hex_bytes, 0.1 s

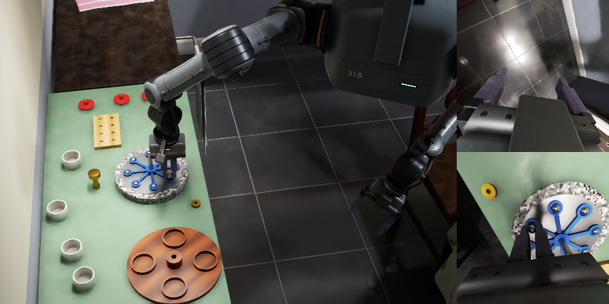R -162 1274 1303, 0 100 0, -100 0 -7, 14. L 396 1404 1242, -45 89 -12, -82 -35 46, 94. Base. Camera 2193, 0 68 74, 100 0 0

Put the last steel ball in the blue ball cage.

7FF801834800800800E69800800800800800800000800800800
